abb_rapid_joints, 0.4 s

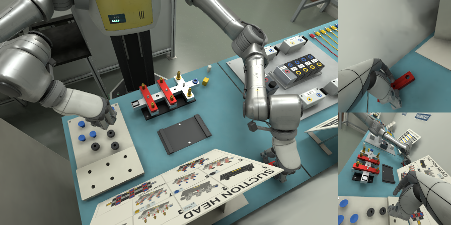R joints 66 61 -44 115 96 -70 -4, 607 -145 153, 0 0 -100, 34 94 0, 18, tips 15 27 134, 17 75 135, 7 47 80, -11 44 71. L joints 56 44 -42 71 44 -67 37, 836 343 2, 0 0 -100, -100 -8 0, 10, tips 17 -31 121, 18 -68 122, 7 -47 75, -11 -43 67. Torso joints 630. Base. Camera 911 -21 642, -50 13 -86, 25 97 0
T_ROB_R: MoveAbsJ [66.3,61.2,-44.3,115.3,95.7,-70.2,-3.8], vmax, fine, tool0;
T_ROB_R: g_MoveTo 18.2;
T_ROB_R: Set_thumb [14.7,26.6,133.8];
T_ROB_R: Set_index [16.6,75.3,135.1];
T_ROB_R: Set_middle [6.7,46.6,79.7];
T_ROB_R: Set_ring [-10.6,43.8,71.2];
T_ROB_L: MoveAbsJ [56.3,43.6,-41.8,71.4,44.2,-66.8,36.9], vmax, fine, tool0;
T_ROB_L: g_MoveTo 10.1;
T_ROB_L: Set_thumb [16.6,-31.5,121.5];
T_ROB_L: Set_index [18.3,-68.4,122.4];
T_ROB_L: Set_middle [7.0,-47.1,75.2];
T_ROB_L: Set_ring [-10.6,-43.4,66.9];
Set_torso [630.0];
Set_base [0.0,0.0,0.0];

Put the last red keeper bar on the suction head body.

T_ROB_R: MoveAbsJ [66.4,61.3,-44.2,115.4,95.7,-70.2,-3.7], vmax, fine, tool0;
T_ROB_R: g_MoveTo 18.4;
T_ROB_R: Set_thumb [14.3,26.8,133.8];
T_ROB_R: Set_index [16.5,74.8,135.0];
T_ROB_R: Set_middle [6.6,46.8,80.0];
T_ROB_R: Set_ring [-10.6,43.1,70.5];
T_ROB_L: MoveAbsJ [56.6,46.3,-41.2,76.3,46.9,-69.4,35.9], vmax, fine, tool0;
T_ROB_L: g_MoveTo 0.0;
T_ROB_L: Set_thumb [17.3,-40.9,118.7];
T_ROB_L: Set_index [19.7,-58.4,119.2];
T_ROB_L: Set_middle [7.0,-47.1,71.1];
T_ROB_L: Set_ring [-10.6,-44.3,62.9];
Set_torso [628.9];
Set_base [-0.1,0.0,0.0];
